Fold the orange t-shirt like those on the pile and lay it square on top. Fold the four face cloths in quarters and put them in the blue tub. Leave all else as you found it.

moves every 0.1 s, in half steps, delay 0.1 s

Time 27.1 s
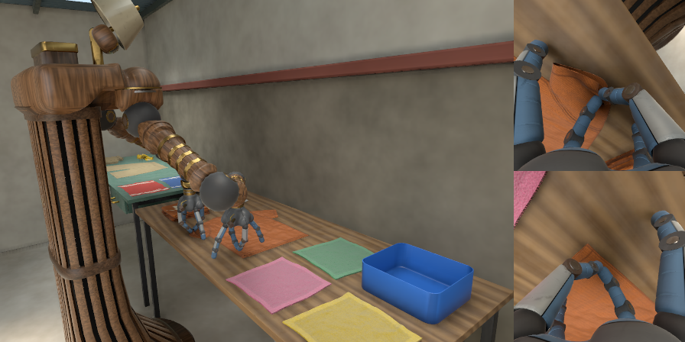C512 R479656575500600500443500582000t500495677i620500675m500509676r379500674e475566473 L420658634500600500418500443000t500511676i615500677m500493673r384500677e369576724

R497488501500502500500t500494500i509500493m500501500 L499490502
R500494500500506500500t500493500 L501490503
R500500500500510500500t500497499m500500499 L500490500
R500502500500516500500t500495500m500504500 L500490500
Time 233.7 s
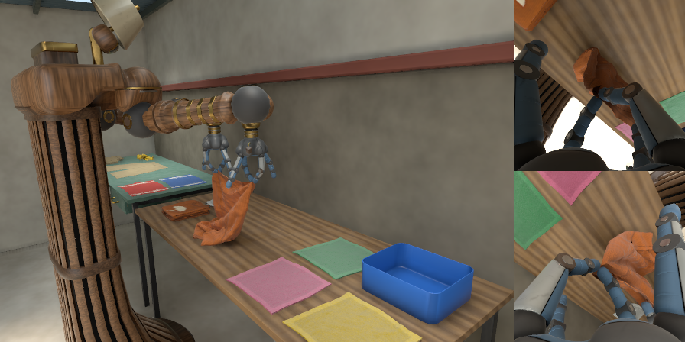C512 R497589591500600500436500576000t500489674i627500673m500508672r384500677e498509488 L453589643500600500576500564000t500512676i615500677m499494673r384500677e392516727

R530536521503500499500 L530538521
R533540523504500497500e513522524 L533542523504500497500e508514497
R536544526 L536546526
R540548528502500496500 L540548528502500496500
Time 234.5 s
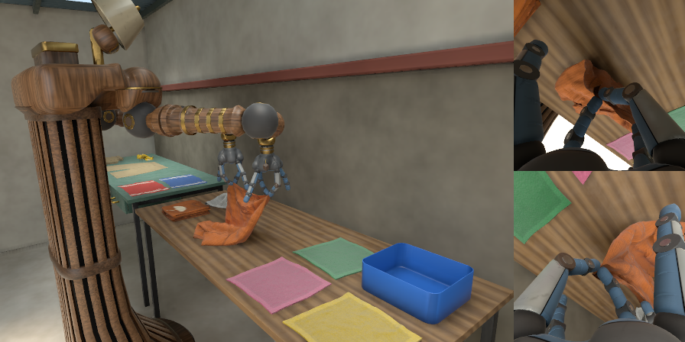C512 R514608603502600502435500576000t500489674i627500673m500508672r384500677e505522499 L470608654502600502577497564000t500512676i615500677m499494673r384500677e394526725

R547554541504500495500e514532540 L547556541503500495500
R547554541504500495500 L547556541505500494500
R549554542504500493500 L547554541505500494500
R546554542505500494500 L549554542504500493500
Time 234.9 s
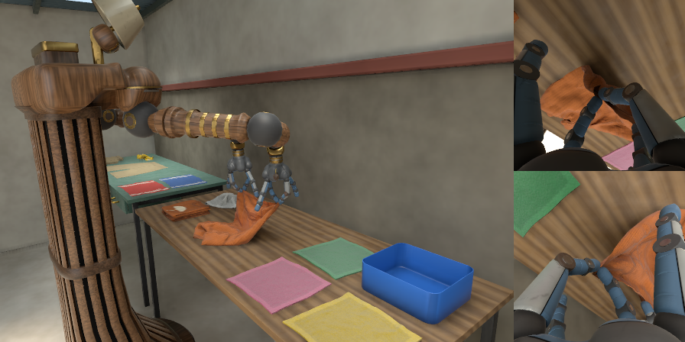C512 R525620612504600504435500576000t500489674i627500673m500508672r384500677e508529508 L481620663505600504576494564000t500512676i615500677m499494673r384500677e396532723

R549552542505500494500 L548552543504500493500e511526486
R549550542505500494500 L546552542504500493500e515522483
R546548542505500494500 L549548542504500493500e516522481
R545546540504500493500 L547546541505500494500e514524480
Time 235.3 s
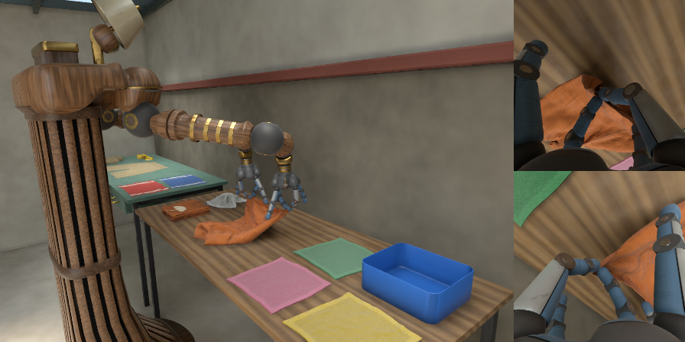C512 R536632621507600507435500576000t500489674i627500673m500508672r384500677e509538518 L492632673508599507576490564000t500512676i615500677m499494673r384500677e399538719

R545542540504500493500 L543544539e519526476
R543540539 L544540537503500495500e516524477
R542534536504500495500 L543534534e513520478
R537532534 L540532533503500495500e517522475
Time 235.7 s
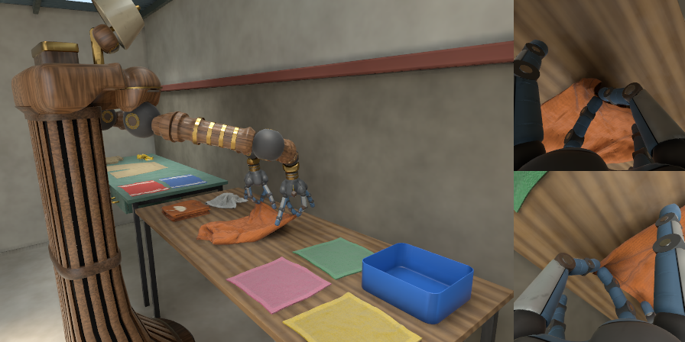C512 R546642630510599509435500576000t500489674i627500673m500508672r384500677e510544528 L502642681510599509576486563000t500512676i615500677m499494673r384500677e403543714

R534528530503502495500 L534528530e517518475
R531524528 L532524527503498495500
R526520524502500496500 L525522521
R522516519 L520518519
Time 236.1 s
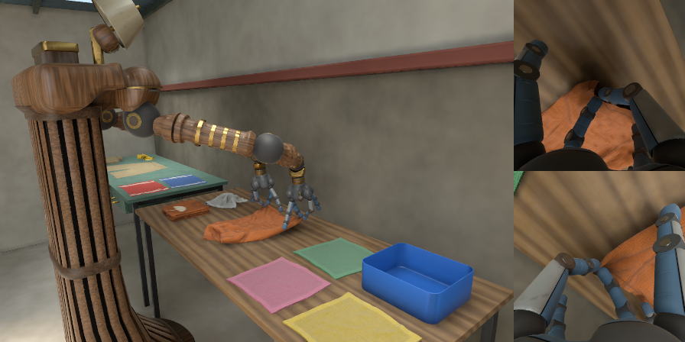C512 R554649637512599510435500576000t500489674i627500673m500508672r384500677e510548537 L511648688512599510575484564000t500512676i615500677m499494673r384500677e407547709

R510508512 L513508511
R501502503 L503502504
hold
R497500501501500498500
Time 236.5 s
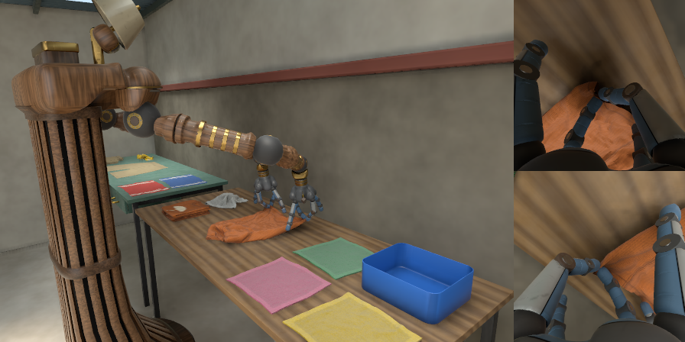C512 R558651640513599510435500576000t500489674i627500673m500508672r384500677e510550541 L514651691513599511575483564000t500512676i615500677m499494673r384500677e408549706

R497500501
hold
hold
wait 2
L500498500
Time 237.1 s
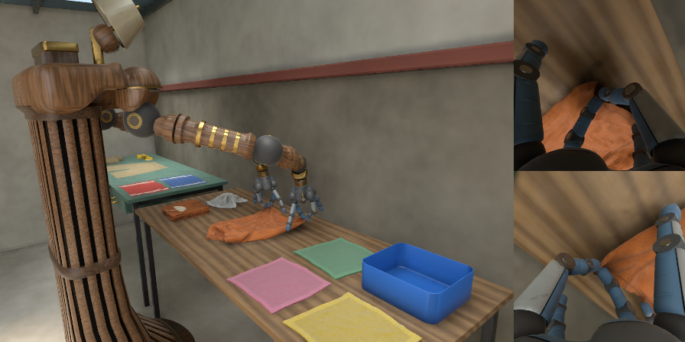C512 R558651640513599511435500576000t500489674i627500673m500508672r384500677e510550540 L514651691513599511575483564000t500512676i615500677m499494673r384500677e408549706

hold
hold
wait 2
R500502500499500502500 L497504501t500490494m501511493r501500500
R503504499497500505500i503500498 L499506502498500504500t500492496m501509495
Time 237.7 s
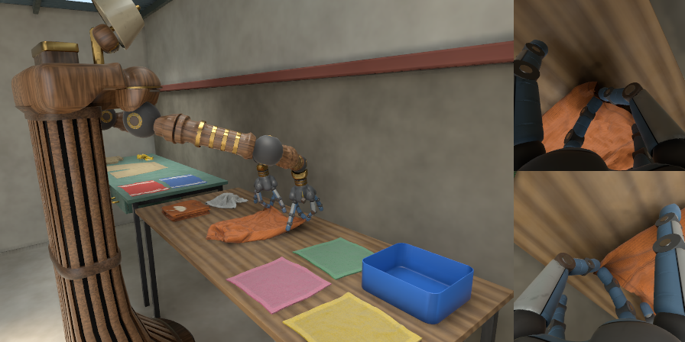C512 R558651640513599511435500576000t500489674i627500673m500508672r384500677e510550540 L514651691513599511575483564000t500512676i615500677m499494673r384500677e408548706

R502504501496500505500t500507496i505500496m500491495r492500496 L499506502t500496498i508500496m501504498r492500496
R503504499496500505500t500497501i510500493m500504502r480500489 L499504502496500503500t500503501i517500491m500494503r483500491
R501504498496500505500t500490504i517500487m500513506r478500487 L499506502496500503500t500510502i526500484m500486505r473500483
R503506499496500505500t500489504m500515507r479500486 L499506502496500503500t500507502i518500489m500487505r477500484
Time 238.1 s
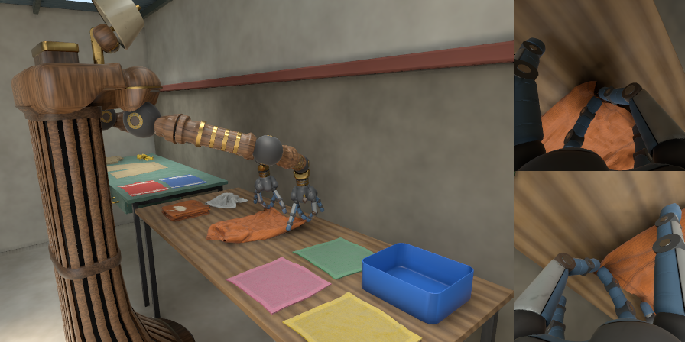C512 R558652640510599508435500576000t500488675i628500672m500508672r377500674e510550543 L515652691511599509576486564000t500513677i622500674m500493674r378500674e409549704

R503506499496500505500t500489504i510500492m500515506r486500489 L500504500496502503500t500510502i514500489m500485504
R503506499496500505500t500495501i507500493m500507502e501496525 L501504503498500504500t500503501i508500493m500494502r493500494
R503504499496500505500t500494500i505500496m500507500 L499506502498500504500t500507500m500492500
R501502498496500505500i504500496 L499502502496500503500t500505500m500495500
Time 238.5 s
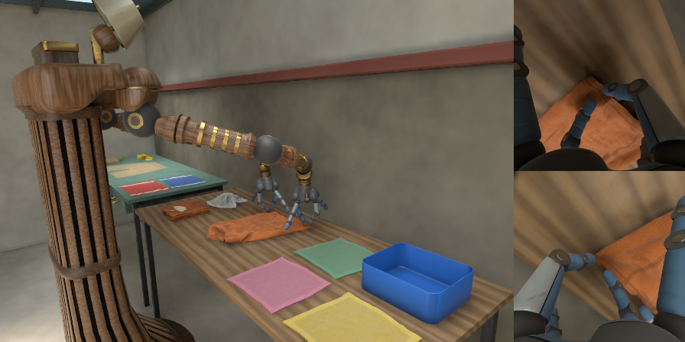C512 R559653639506600505435500576028t500476679i642500661m500524679r356500659e510550548 L515653692508599507576489564026t500523679i643500660m500477679r356500659e411551702

R500498500t500497500i504500496 L495486502i501500499
R497492501i502500498 L489470499499502502500
R498486499 L486456497e495474520
R498484499 L483452494499502502500e494470522
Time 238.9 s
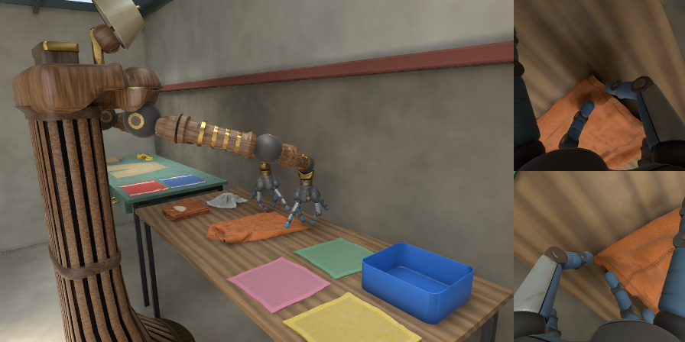C512 R560653639504600503435500576036t500472679i646500657m500528679r355500658e510550550 L514650692507600505577492564036t500528679i646500657m500472679r355500658e411550703

R498482499499500502500 L481452493498502504500e493474519
R496480500 L478456489496504503500e493480519
R496480500497500501500 L476468486496504503500e489484519
R496480500497500501500 L472480480498504504500
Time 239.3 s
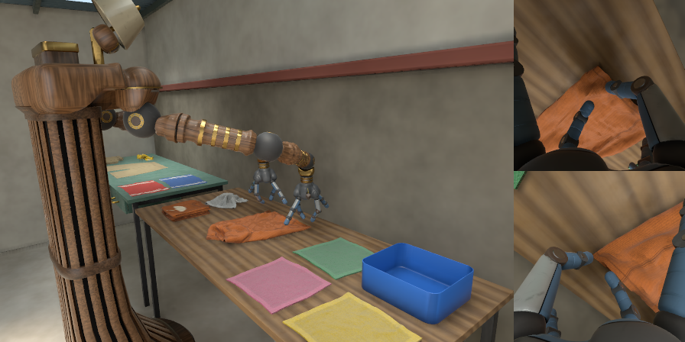C512 R560649639503600503435500576036t500472679i646500657m500528679r355500658e511548549 L511640690505600504578493562036t500528679i646500657m500472679r355500658e408543708

R495478502 L467490471498506504500
R496480500499500502500 L461492466499506502500
R496480500 L457492457499506502500
R495482502499500502500 L451492450496506503500e485494517
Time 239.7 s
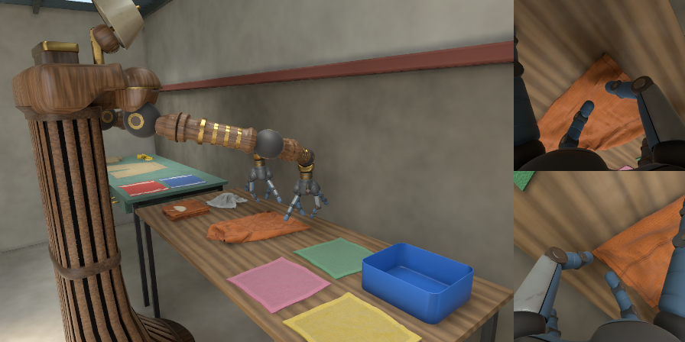C512 R559645639502600501435500576036t500472679i646500657m500528679r355500658e511545549 L504637684504600503581495559036t500528679i646500657m500472679r355500658e405542713

R495484502498500504500 L447494441496508503500e489492514
R493488501 L445496435498508504500e488498512
R494490499497500501500 L442496432498508504500e495500506
R492492498 L440496426498506504500e496500505
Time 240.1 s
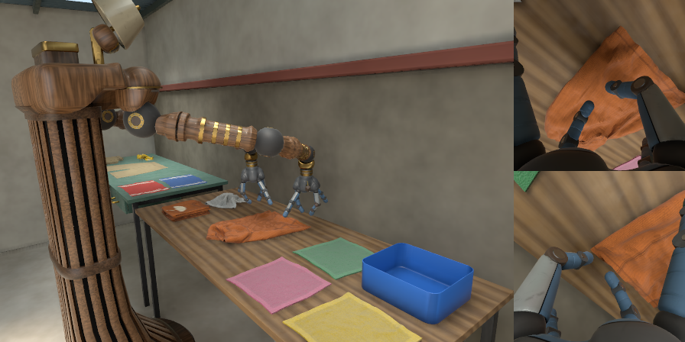C512 R558641640500600500435500576036t500472679i646500657m500528679r355500658e512544550 L493635671503600502584497555036t500528679i646500657m500472679r355500658e401540717

R490494502 L441496425498506504500e497504501
R488496503 L443498425498508504500e502506496
R484496506 L446500427496508503500e505504494
R482496505 L452500430496508503500
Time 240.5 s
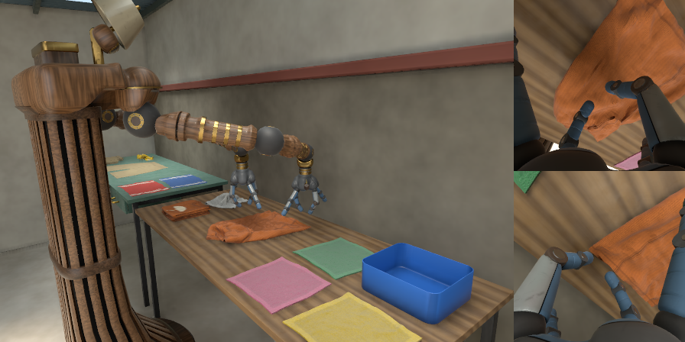C512 R557640640500600500435500576036t500472679i646500657m500528679r355500658e512543550 L481634655501600501586498550036t500528679i646500657m500472679r355500658e400540717

R481496506 L457500432499508502500
R479496507 L461502434499508502500
R479496507 L467506435499506502500
R479498507 L472510433500506500500e525506472
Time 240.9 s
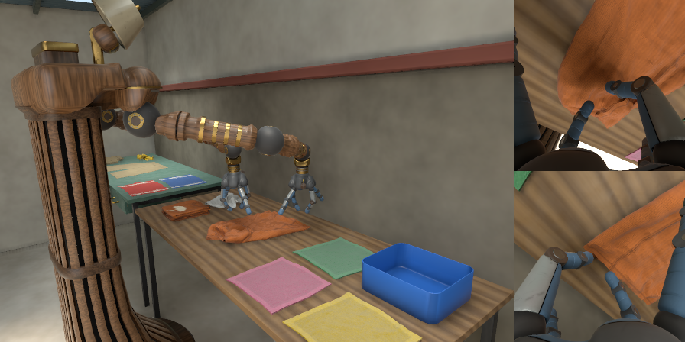C512 R553639641500600500435500576036t500472679i646500657m500528679r355500658e512543549 L472634640500600500589500545036t500528679i646500657m500472679r355500658e403542715

R476498508 L476514430500508500500
R476498508 L481514435500506500500
R478498509e500496504 L482514436497506501500
R478498509e501494507 L486516438498506499500
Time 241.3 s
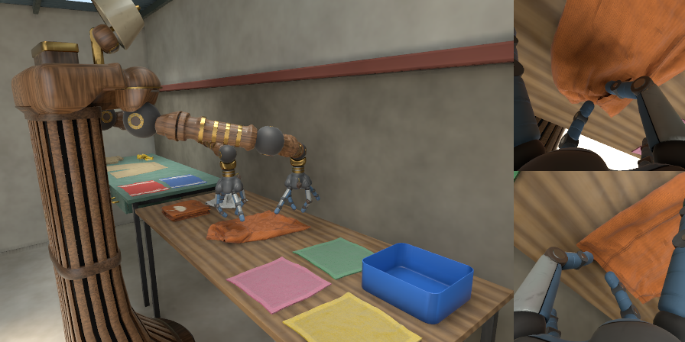C512 R549639643500600500435500576036t500472679i646500657m500528679r355500658e512543549 L467637626500600501591500541036t500528679i646500657m500472679r355500658e408544708

R478498509 L488516443500506500500
R478498509 L489516446500504500500
R480500508 L491514449498504499500
R483500507 L493514454498504499500
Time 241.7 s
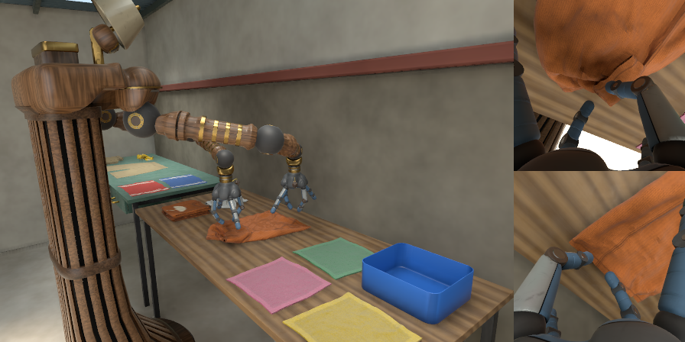C512 R544638645500600500435500576036t500472679i646500657m500528679r355500658e512542549 L465640613500600500593500537036t500528679i646500657m500472679r355500658e414547700

R484500506 L494512462500504500500
R485498504 L495510469
R490500502 L497506483
L496502494e504496497
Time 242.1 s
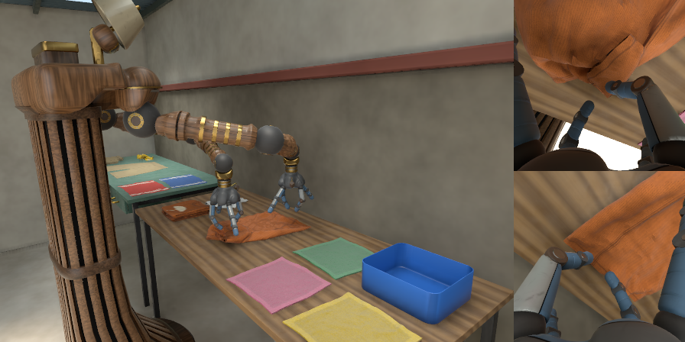C512 R541638646500600500435500576036t500472679i646500657m500528679r355500658e512542550 L464643604500600500594500535036t500528679i646500657m500472679r355500658e417550693

R497500501
hold
hold
L497508501
